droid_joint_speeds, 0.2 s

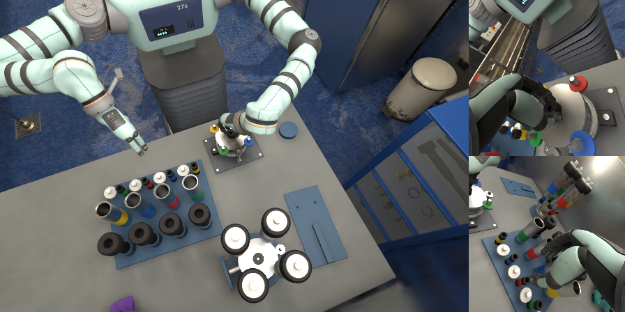R joints 81 81 -47 125 103 -87 72, 500 -201 1003, 0 0 -100, 94 34 0, 36, tips 13 15 105, 20 64 106, 5 63 106. L joints 87 38 -59 76 155 -116 -47, 497 52 894, 0 -1 -100, 80 61 -1, 18, tips 15 -23 104, 20 -53 105, 6 -54 105. Torso joints 169. Base. Camera 878 -62 1578, -40 13 -91, 35 94 -2

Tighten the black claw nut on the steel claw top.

[0.00, 0.00, 0.00, 0.00, 0.00, 0.00, 0.00, 0.55, 0.000, 0.000, 0.000, 0.000, 0.000, 0.000, 0.000, 0.000, 0.000, 0.00, 0.00, 0.00, 0.00, 0.00, 0.00, 0.00, 0.95, 0.012, 0.125, 0.062, 0.012, -0.071, 0.030, 0.006, -0.059, 0.030, -0.001, 0.000, 0.000, 0.00]
